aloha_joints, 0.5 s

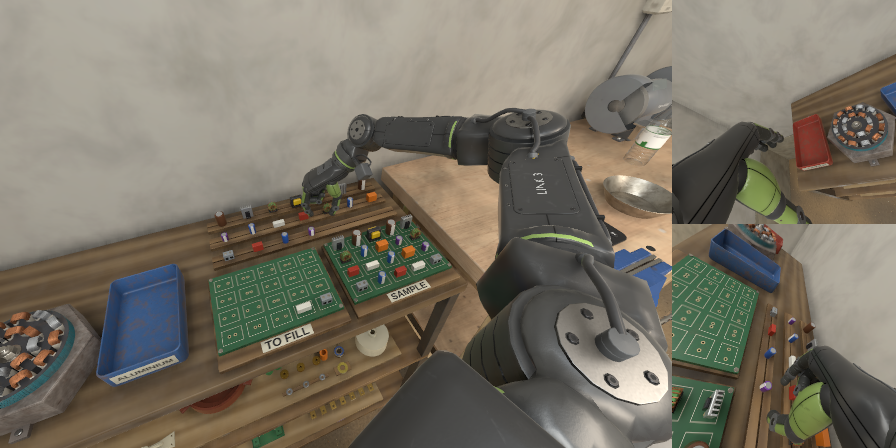R joints 96 66 -112 75 129 -51 -60, 523 -395 69, 0 -1 -100, 62 78 -1, 22, tips 15 21 124, 15 73 125, 6 43 74, -10 40 66, -22 40 59. L joints -11 118 27 105 103 -63 29, 461 370 329, 0 0 -100, -100 0 0, 96, tips 15 12 123, 21 -106 124, 4 -106 125, -13 -107 122, -28 -104 102. Torso joints 438. Base. Head -42 43. Camera 84 -55 550, 54 -48 -69, -66 -75 0
[-0.183, 2.056, 0.467, 1.828, 1.806, -1.097, 0.503, 1.00, 0.015, 0.012, 0.123, 0.021, -0.106, 0.124, 0.004, -0.106, 0.125, -0.013, -0.107, 0.122, -0.028, -0.104, 0.102, 1.675, 1.151, -1.958, 1.306, 2.252, -0.894, -1.039, 0.23, 0.015, 0.021, 0.124, 0.015, 0.073, 0.125, 0.006, 0.043, 0.074, -0.010, 0.040, 0.066, -0.022, 0.040, 0.059, 0.438, 0.000, 0.000, 0.000, -0.725, 0.756]

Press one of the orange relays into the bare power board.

[-0.183, 2.058, 0.469, 1.825, 1.808, -1.098, 0.501, 1.00, 0.015, 0.012, 0.123, 0.021, -0.106, 0.124, 0.004, -0.106, 0.125, -0.013, -0.107, 0.122, -0.028, -0.104, 0.102, 1.819, 0.975, -2.292, 1.186, 1.834, -0.520, 0.115, 0.23, 0.015, 0.021, 0.124, 0.015, 0.072, 0.125, 0.006, 0.044, 0.075, -0.010, 0.040, 0.065, -0.022, 0.040, 0.059, 0.437, 0.000, 0.000, 0.000, -0.724, 0.755]
